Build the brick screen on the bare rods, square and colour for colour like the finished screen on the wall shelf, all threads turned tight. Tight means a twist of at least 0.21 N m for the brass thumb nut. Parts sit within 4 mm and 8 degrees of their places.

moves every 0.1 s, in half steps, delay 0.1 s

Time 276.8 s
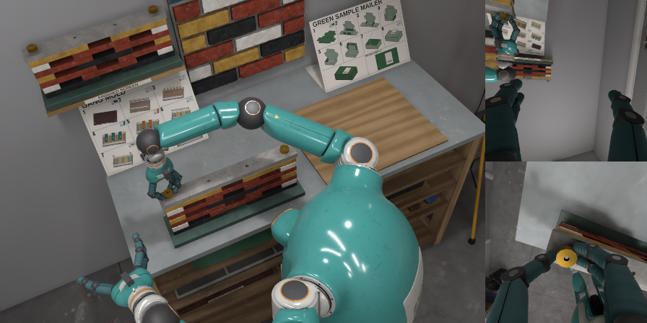C550 R410805476502600499562500578026t500478646i512519646m488522646e480747501 L401743384438525574423500436126t500575645i512426647m488426647e492746292

R504498500500378500500t500496499m500502500
R503498499500380500500t500496500i500504500m500501500
R500504500500380500500
R498502499500380500500t500500501e498506504
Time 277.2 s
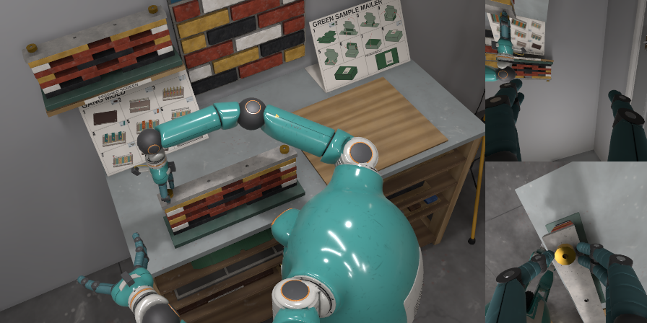C550 R411805476502600499479502598035t500473645i512525646m488526646e480749502 L401742384438525574423500436126t500575645i512426647m488426647e492746292

R498500499500380500500
R501500498502378501500
R500500500502380501500
R500500500501380498500e499506497
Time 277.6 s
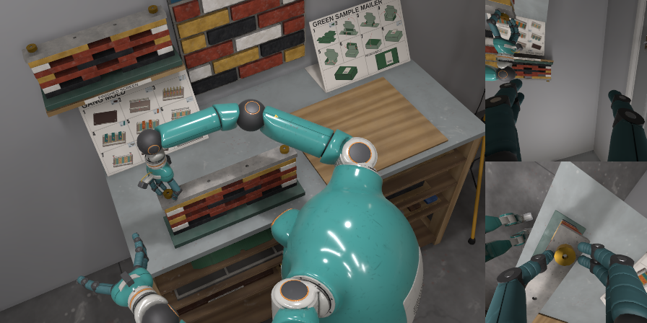C550 R411805476501600498411502545036t500473646i512526646m488526646e480751503 L401743384438525574423500436126t500575645i512426647m488426647e492746292

R500500500501380498500
R500500500500380500500
R500502500500380500500e499506502
R500502500500380500500
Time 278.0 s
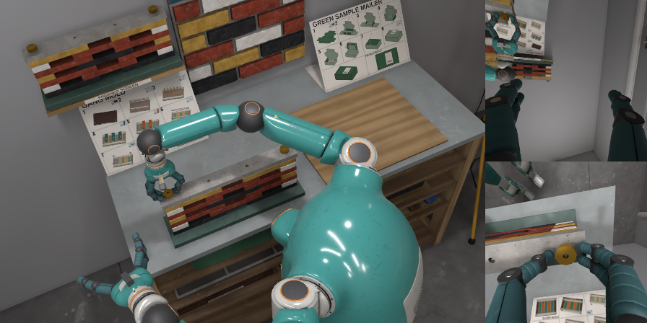C550 R411805476501600498409501459036t500473646i512526646m488526646e479753503 L401743384438525574423500436126t500575645i512426647m488426647e492746292

R500500500500380500500
R500502500503380499500
R500500500502380501500e498502499
R500500500500380500500
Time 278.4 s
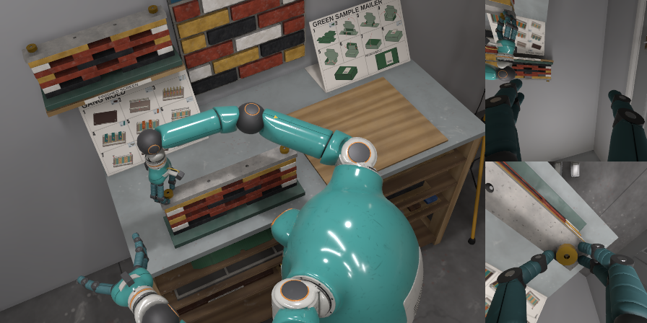C550 R411805476502600499474499404036t500473646i512526646m488526646e479755503 L401743384438525574423500436126t500575645i512426647m488426647e492746292

R500500500500380500500
R500502500500378500500
R500500500500378500500e500500500
R500500500502380501500
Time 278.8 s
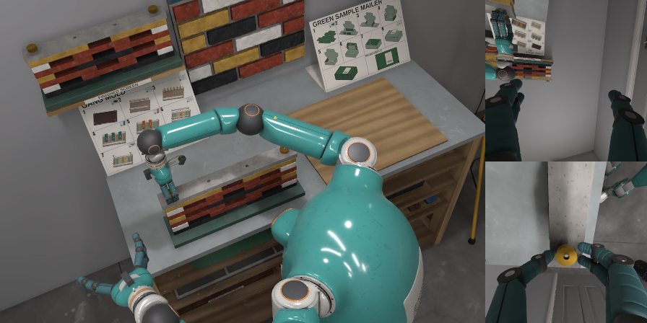C550 R411805476501600498558498419036t500473646i512526646m488526646e479756503 L401743384438525574423500436126t500575645i512426647m488426647e492746292

R500498500502380501500
R500500500500380500500
R500502500500388500500e498502499
R500502500500430500500
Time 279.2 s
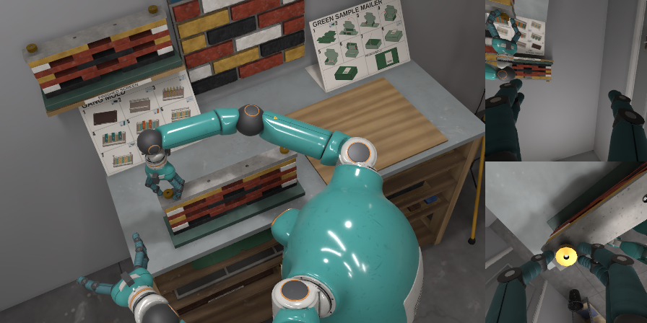C550 R411805476501600498600498494036t500473646i512526646m488526646e479757503 L401743384438525574423500436126t500575645i512426647m488426647e492746292

R500498500500474500500
hold
hold
R500498500t500505500i500496500m500497500
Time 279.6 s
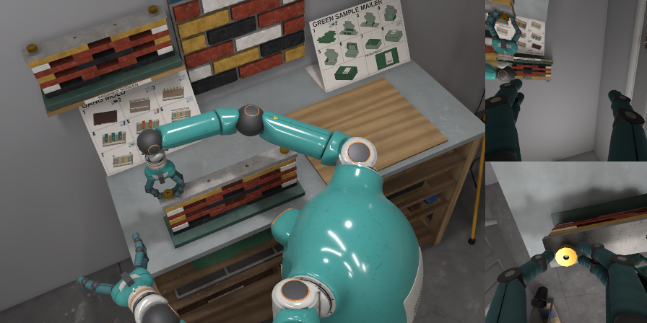C550 R411805476502600498597499526036t500473646i512526646m488526646e479757503 L401743384438525574423500436126t500575645i512426647m488426647e492746292

R500496500502502501500m500496500
R500496500502504501500t500506499i500496500
R500498500500506500500t500506499i500496500m500496500
R500500500500506500500t500501499i500496500m500496500
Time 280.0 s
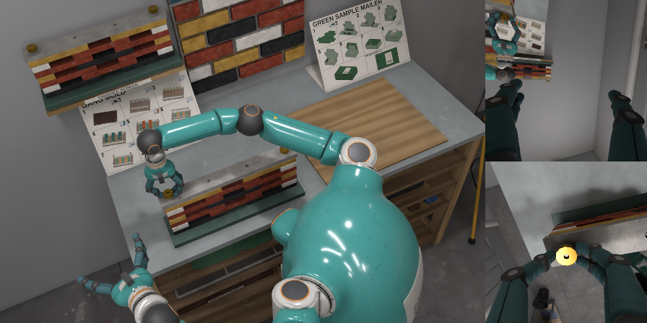C550 R411804476501600499597499524028t500477646i512522646m488522646e479756503 L401743384438525574423500436126t500575645i512426647m488426647e492746292

R500500500500510500500i500496500m500496500
R502500501500516500500i500501500m500496500
R500500500500528500500t500507498i500496499m500497499
R500500500500564500500t500521492i500487495m500488495
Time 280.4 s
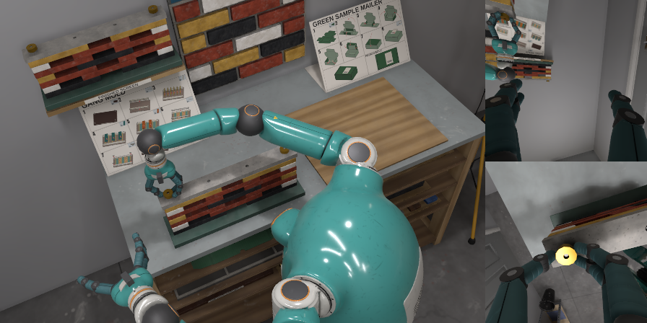C550 R411804476501600499599499514026t500476645i512520647m488519647e479756503 L401743384438525574423500436126t500575645i512426647m488426647e492746292

R500500500498600499500t500532484i500477490m500479490e499494502
R502500501498616499500t500533483i500475489m500476489
R502498501500620500500
R502498501500620500500e503492499
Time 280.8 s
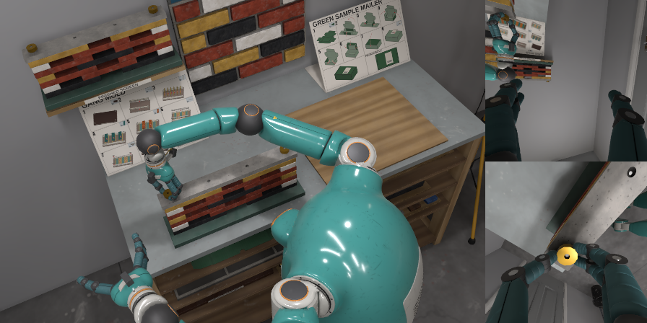C550 R411805476502600498584497445021t500480644i512518646m488518645e479756503 L401743384438525574423500436126t500575645i512426647m488426647e492746292

R500498500500620500500m500476490
R500498500500620500500
R500498500499620502500
R500498500499620502500e504490502
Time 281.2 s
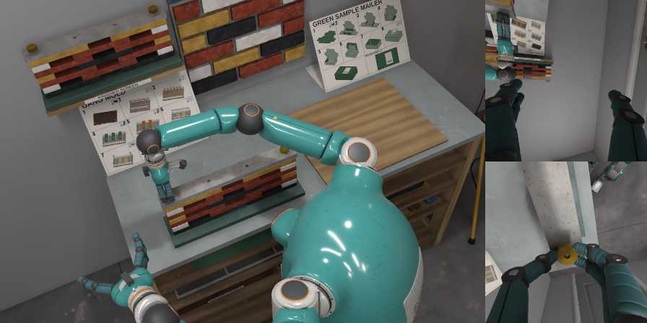C550 R411805476502600499510498401021t500480644i512518646m488518646e479755503 L401743384438525574423500436126t500575645i512426647m488426647e492746292

R500498500500620500500
R500498500500620500500
R498498499500622500500e501490498
R498498499500622500500
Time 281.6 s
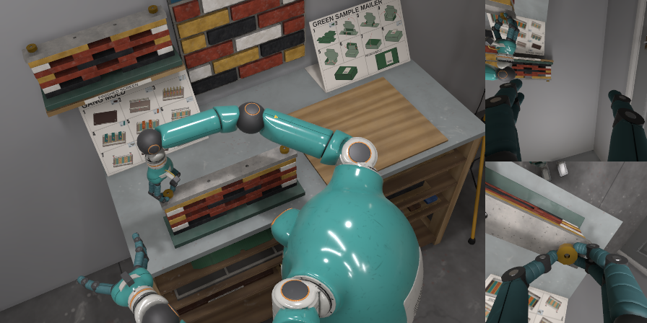C550 R411805476502600499430500429021t500480644i512519646m488517646e479754503 L401743384438525574423500436126t500575645i512426647m488426647e492746292

R498498499499620502500
R497498501499620502500e503490499
R497498501500620500500
R497498501500620500500
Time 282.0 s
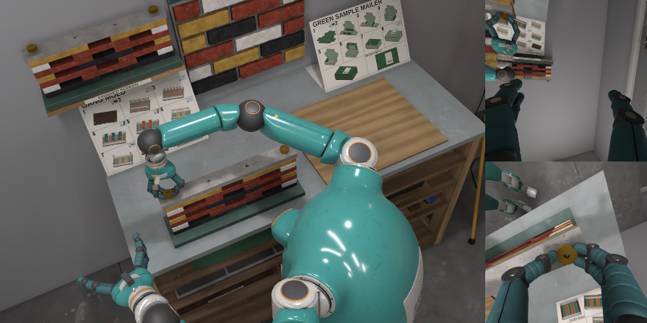C550 R411805476502600498401502510021t500480644i512518646m488517646e480752503 L401742384437525574423499436126t500575645i512426647m488426647e492746292

R497498501500620500500e502490496
R497498503499620502500
R497498503499620502500
R497498503500622500500e502488494
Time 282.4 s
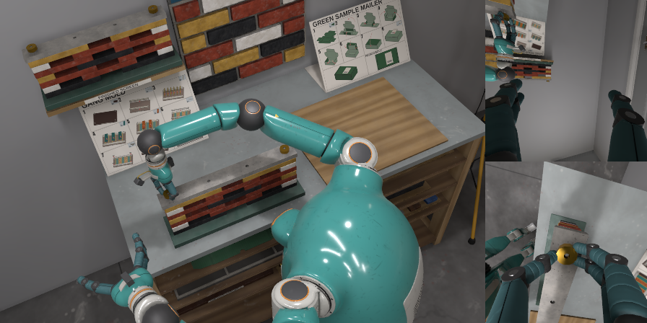C550 R411805475501600498444502583021t500480644i512518646m488517646e480750503 L401743384438525574423500436126t500575645i512426647m488426647e492746292

R496498505500622500500
R498498506500620500500
R498498506500620500500e502488494
R498498506500622500500
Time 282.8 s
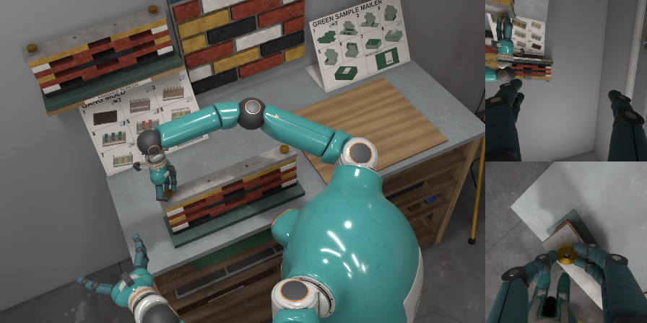C550 R411805475502600498529501596021t500480644i512518646m488517646e480748502 L401743384438525574423500436126t500575645i512426647m488426647e492746292

R498498506500612500500
R499498506500572500500
hold
R500498504502506501500
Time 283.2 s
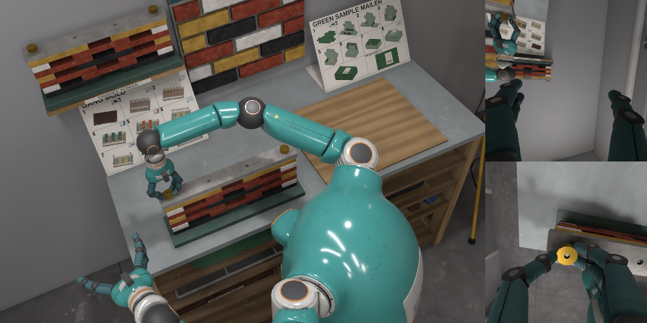C550 R411805475502600498581500559021t500480644i512518646m488517646e480747501 L401743384438525574423500436126t500575645i512426647m488426647e492746292

hold
hold
R500498504500498500500t500524489i500480492m500482493
R500498504500494500500t500509497i500493498m500494498
R500498504500482500500t500499500i500501500m500501500
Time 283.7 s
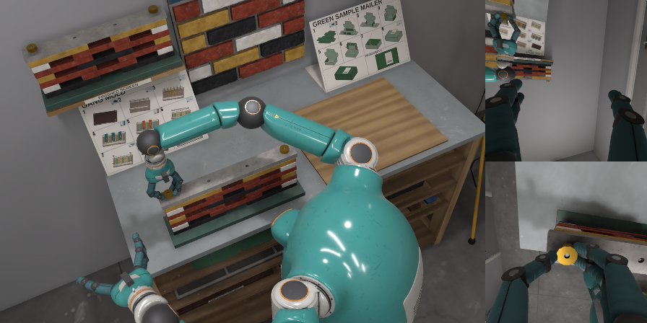C550 R411805475502600499582499558021t500480644i512518646m488517646e480747501 L401743384438525574423500436126t500575645i512426647m488426647e492746292

R500498504500464500500t500498500i500502500m500502500e502498501
R500498504500428500500t500498500i500503500m500503500
R501500503502396501500t500498500i500504500m500503500
R500502500502382501500i500503500m500503500e498510504
